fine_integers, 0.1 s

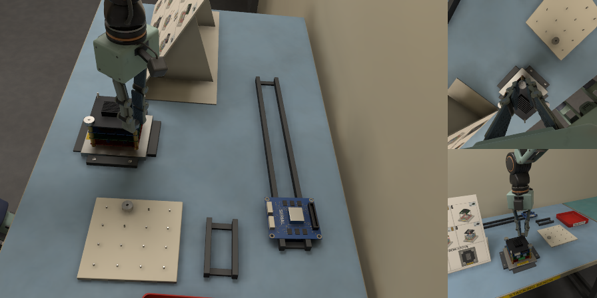R 462 103 99, 0 0 -100, -52 -85 0, 18. Base. Camera 585 -500 675, 6 68 -73, 100 1 9
46215,10278,9908,30213,-8526,48,1836,0,0,0

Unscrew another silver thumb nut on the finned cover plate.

46215,10277,9908,31376,-1238,55,1252,2,14,0
